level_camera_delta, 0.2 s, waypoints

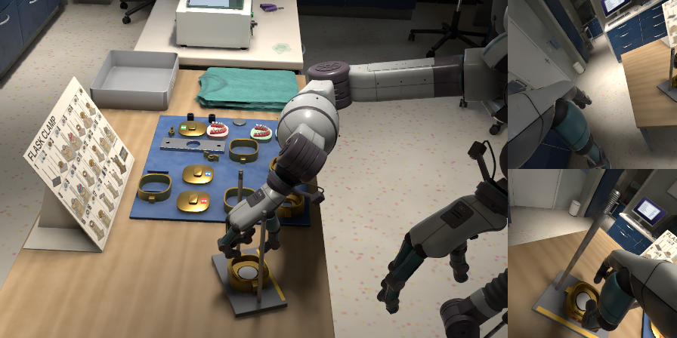R 27 930 1091, 0 100 0, -95 0 -31, 23, tips 24 28 133, 25 88 135, 8 54 92. L 302 697 757, -1 100 0, 91 1 41, 119, tips 22 14 152, 30 -130 154, 6 -130 154. Base. Camera 1019, 2 54 84, 100 -4 0

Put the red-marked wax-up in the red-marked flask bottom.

R500500500500500500506t501494510i498510512m500500501 L500500500 B500500500
